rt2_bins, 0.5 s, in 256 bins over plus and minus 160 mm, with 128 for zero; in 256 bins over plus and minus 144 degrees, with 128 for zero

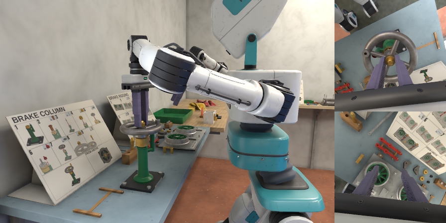R 389 -271 1059, 42 -4 -91, 30 -94 18, 60. L 447 150 1040, 0 0 -100, 40 92 0, 25. Camera 226 902 1219, 17 -97 -18, -99 -17 -1

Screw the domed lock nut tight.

0 128 128 128 128 128 128 135 128 128 128 128 128 121 179
